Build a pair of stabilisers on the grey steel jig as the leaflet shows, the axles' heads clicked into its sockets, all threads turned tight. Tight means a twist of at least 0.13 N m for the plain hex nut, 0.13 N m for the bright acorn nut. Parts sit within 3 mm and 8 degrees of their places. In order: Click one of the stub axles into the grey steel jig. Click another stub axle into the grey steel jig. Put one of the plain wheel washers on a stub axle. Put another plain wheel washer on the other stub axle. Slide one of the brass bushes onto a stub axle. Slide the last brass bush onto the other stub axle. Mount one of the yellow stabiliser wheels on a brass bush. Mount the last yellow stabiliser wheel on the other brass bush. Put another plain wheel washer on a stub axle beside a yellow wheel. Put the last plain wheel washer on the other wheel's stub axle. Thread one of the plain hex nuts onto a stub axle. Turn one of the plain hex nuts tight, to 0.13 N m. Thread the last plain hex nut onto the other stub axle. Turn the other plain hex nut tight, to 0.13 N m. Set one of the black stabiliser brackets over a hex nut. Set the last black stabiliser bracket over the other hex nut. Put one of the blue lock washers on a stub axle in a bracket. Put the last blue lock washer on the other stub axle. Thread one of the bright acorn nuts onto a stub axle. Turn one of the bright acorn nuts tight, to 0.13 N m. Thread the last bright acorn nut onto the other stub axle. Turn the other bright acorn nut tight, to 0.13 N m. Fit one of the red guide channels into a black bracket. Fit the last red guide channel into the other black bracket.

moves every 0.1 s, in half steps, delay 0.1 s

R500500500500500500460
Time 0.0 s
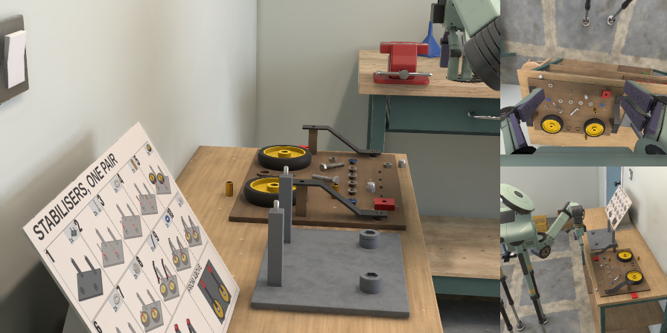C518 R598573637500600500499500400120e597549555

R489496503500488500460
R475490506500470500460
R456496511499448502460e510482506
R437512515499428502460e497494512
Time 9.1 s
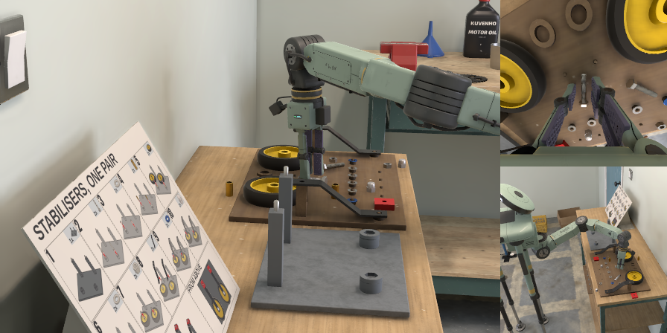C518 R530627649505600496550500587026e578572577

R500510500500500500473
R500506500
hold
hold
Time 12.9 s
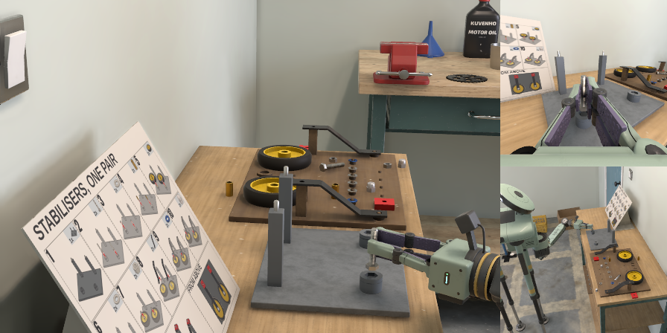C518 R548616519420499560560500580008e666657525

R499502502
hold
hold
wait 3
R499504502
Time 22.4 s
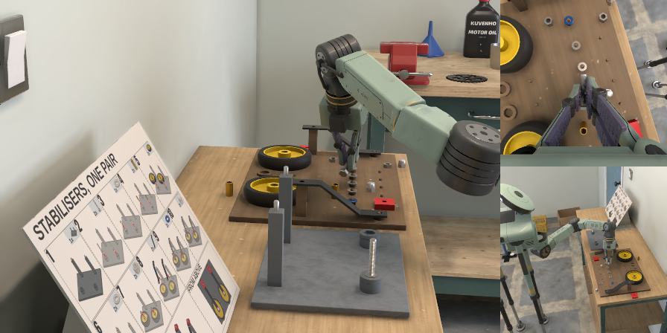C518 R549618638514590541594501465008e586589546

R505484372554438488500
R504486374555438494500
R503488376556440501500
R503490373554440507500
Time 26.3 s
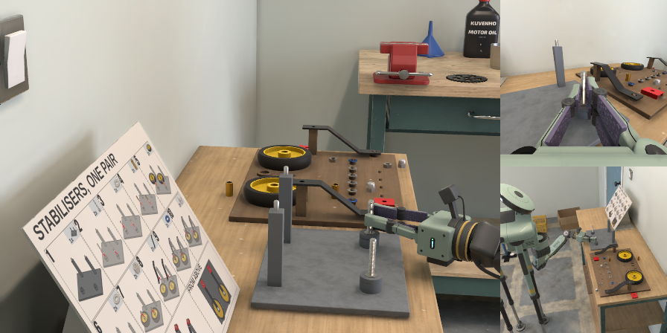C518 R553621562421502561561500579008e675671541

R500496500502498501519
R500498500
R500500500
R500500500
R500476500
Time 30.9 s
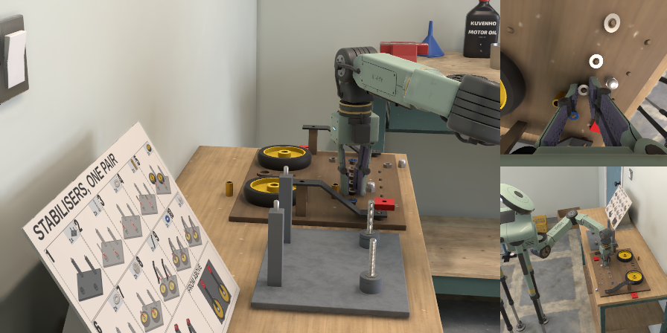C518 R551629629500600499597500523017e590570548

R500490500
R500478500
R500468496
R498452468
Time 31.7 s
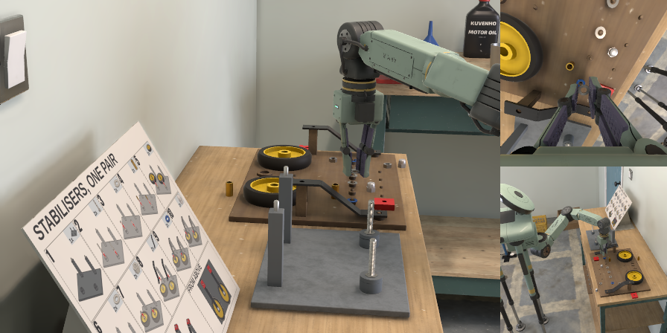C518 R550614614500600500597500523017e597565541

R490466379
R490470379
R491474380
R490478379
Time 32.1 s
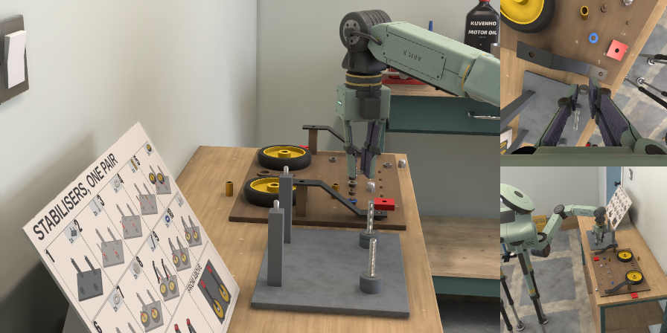C518 R548607588500600500597500523017e610565528

R490478379
R490482379
R490484379
R489486376
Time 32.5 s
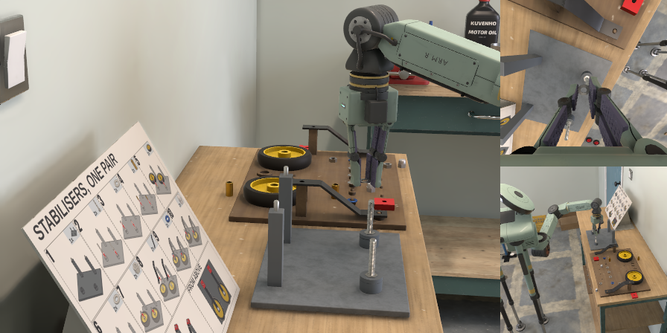C518 R547602562501600500597500523017e620567519

R490488379
R491492377499502502500e538482488
R491498380e533480492
R492506394
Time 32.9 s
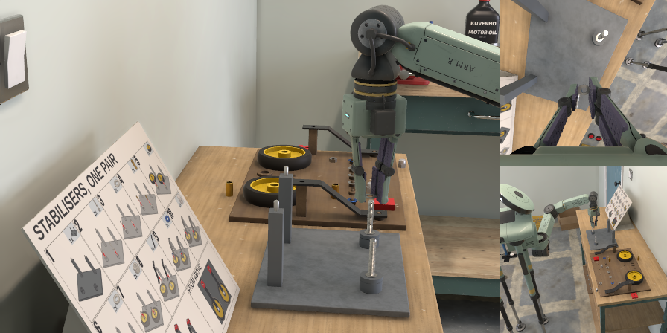C518 R546600535500600500598500522017e628567515

R492518420
R494518456
R497512486
hold
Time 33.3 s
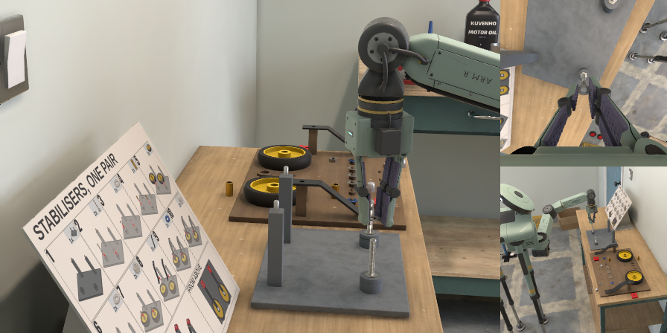C518 R545603521500600500598500522017e631568514

hold
R500502500
hold
hold
hold
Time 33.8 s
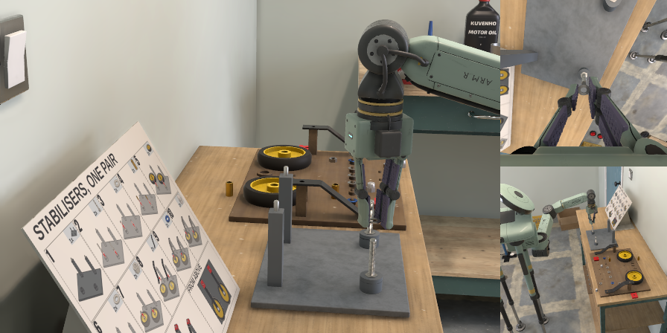C518 R545603521500600500598500522017e631568514

hold
R502512501
R502526501500498500500
R500532500
R500528500
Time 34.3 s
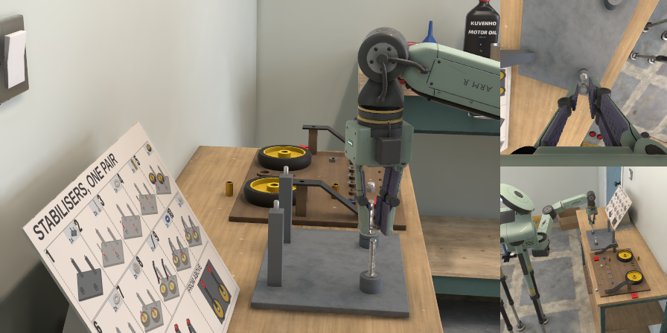C518 R545607521500600500597500523017e632570513

R500522500
R500516500
hold
hold
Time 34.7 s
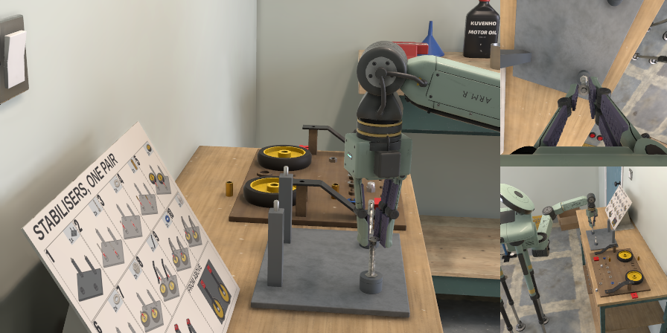C518 R545611521500600500597500523018e632572512

hold
R500512500
R500526500
R500536500
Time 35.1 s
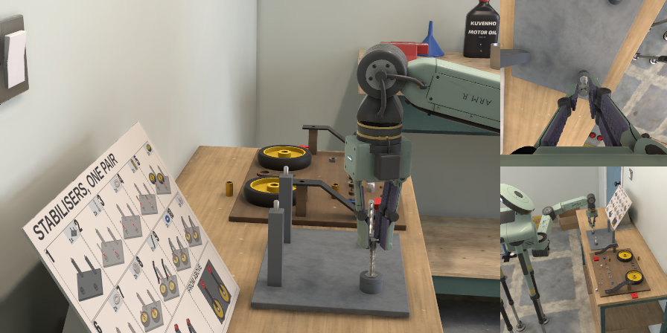C518 R545612521500600500597500523018e632572512

R500544500
R499544502
R499536502
R500526500
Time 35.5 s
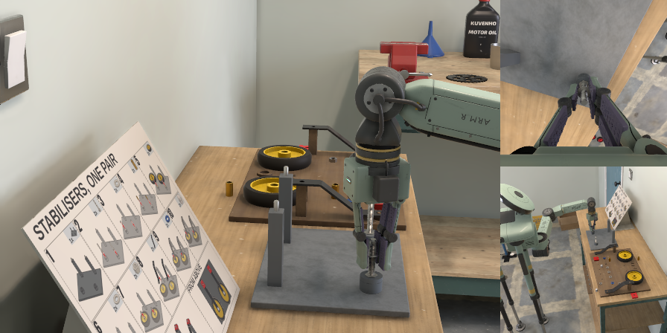C518 R545621521500600500597500523017e633576510

R500516500
R502506501
hold
R499500502
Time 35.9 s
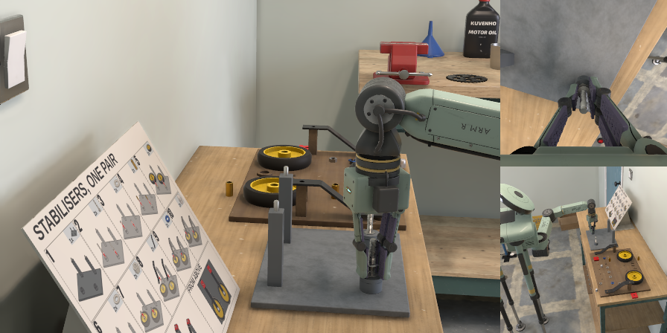C518 R545624521500600500597500523017e634578510

hold
R499500502501500498511
hold
R500500500500500500500
hold
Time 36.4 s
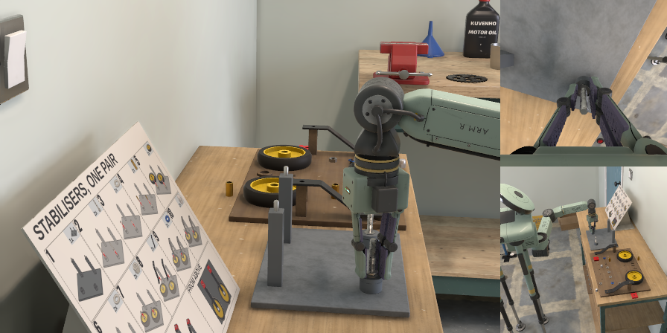C518 R545624522501600500597499523023e633578510

R500496500
R500472500
R500442500
R500422500
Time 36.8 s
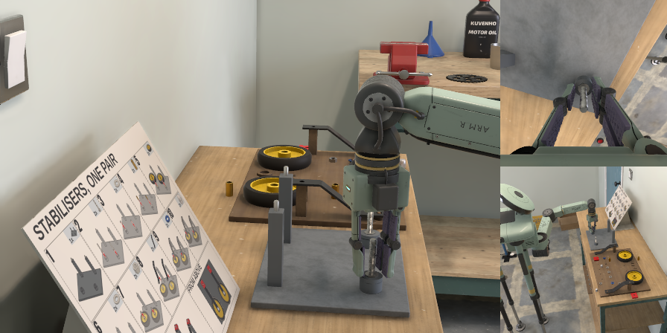C518 R545621521500600500597500523028e633577510

R500418507
R503440542
R508464580
R510484607
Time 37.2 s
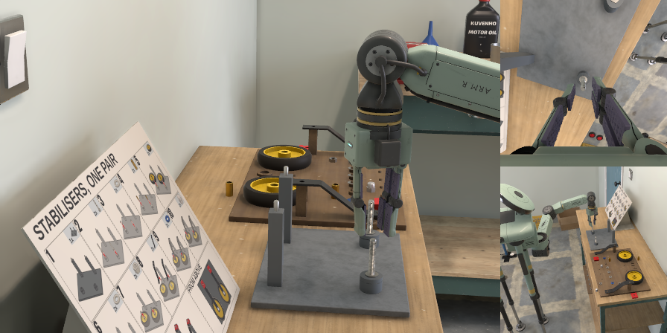C518 R545606525500600500597500523028e632569513

R510494618
R510502621
R509506623
R509508623
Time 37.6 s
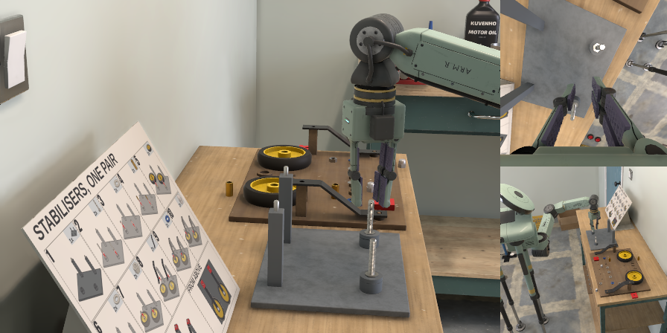C518 R547604549500600499597500523028e628566516

R510510621
R510512621
R510512618
R509514623
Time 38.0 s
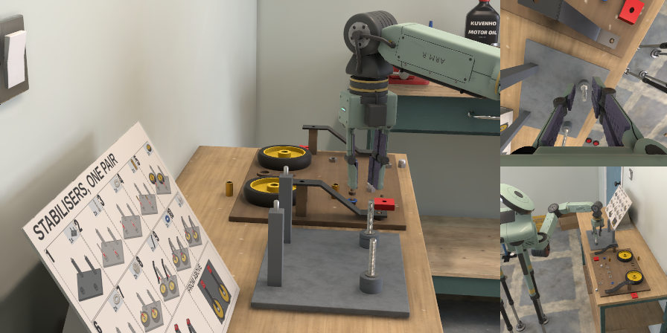C518 R548606574500600499597500523028e619563522

R510514618
R511516619
R510518621e432516557
R510522618e433524560
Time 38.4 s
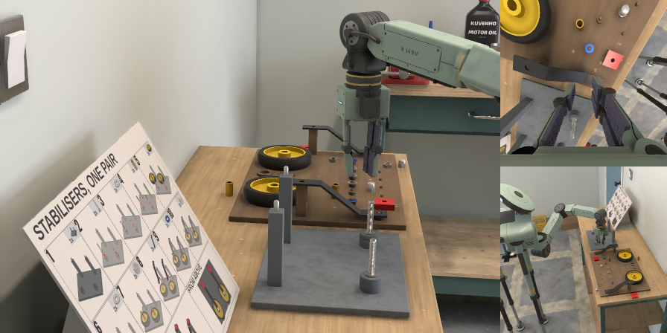C518 R550609601500600499597500523028e607561532

R509526616e439512568
R510528618
R510532614
R508538591
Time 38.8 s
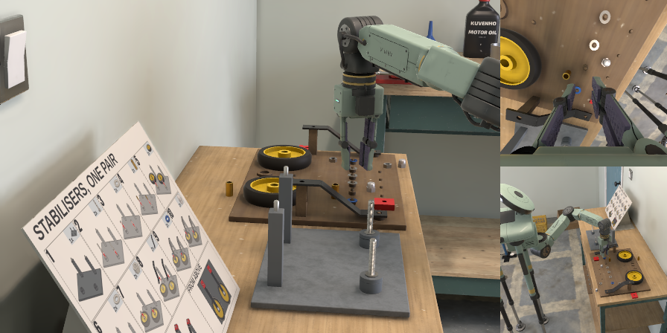C518 R551614626501600499597500523028e593564547

R506542571
R501530536
R500516512
hold
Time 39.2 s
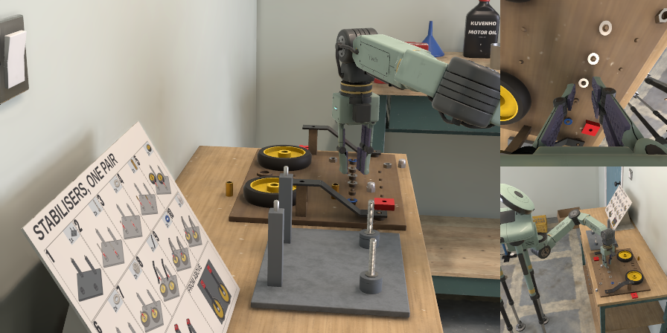C518 R552622641501600499597500523028e586566558

hold
R499500497
hold
hold
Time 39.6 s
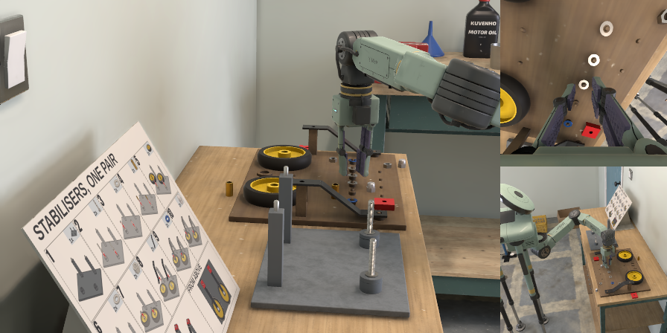C518 R552623641500600500597500523028e586566558

hold
hold
R500506500
R500514500
R500524500
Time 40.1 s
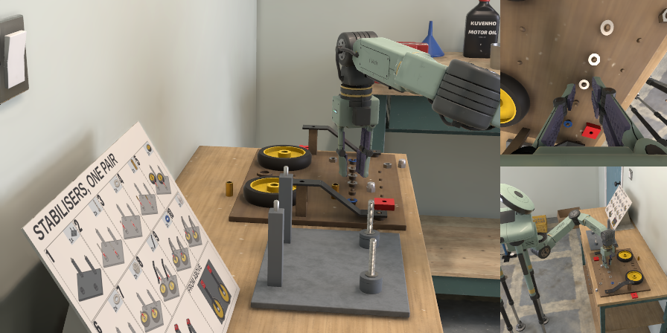C518 R552624641500600500597500523028e586566558

R500528500
R499522497
R498512499499500502485
R500506500
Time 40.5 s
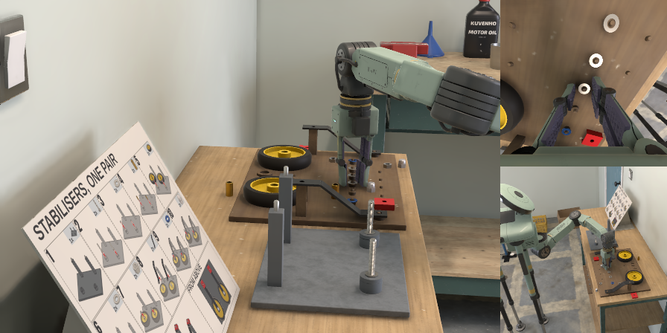C518 R552628641500600500597500523028e585569557

hold
hold
hold
hold
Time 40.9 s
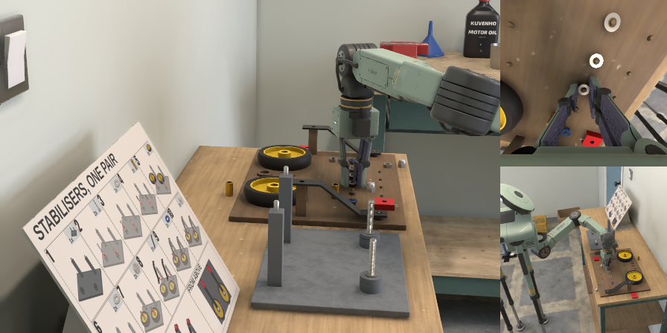C518 R552629641500600500597500523017e585569557

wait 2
R500498500
R500494500
R500486500
R500474500
R499462495
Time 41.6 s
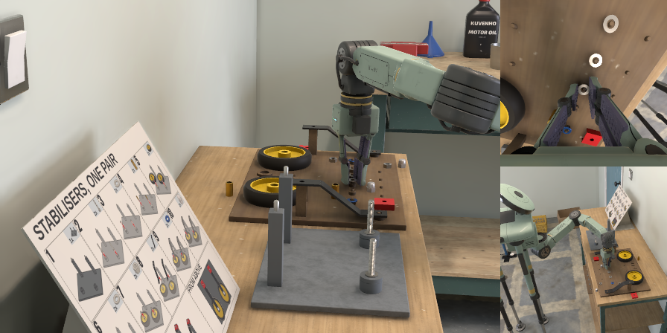C518 R552627641500600500597500523017e585568557

R497444470
R498432442
R497434414
R494448398
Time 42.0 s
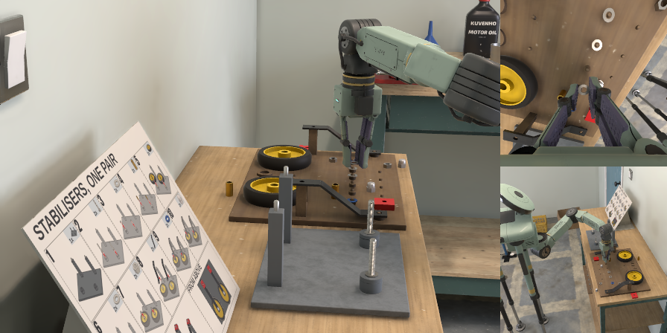C518 R552614633499600500597501523017e590563553

R493458388
R494464386
R495468382
R493472381
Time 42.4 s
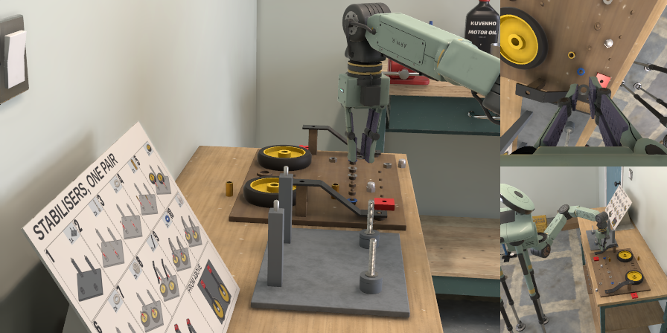C518 R551605609499600500597501523017e601562538

R493476381
R494480379
R494486379
R493494385
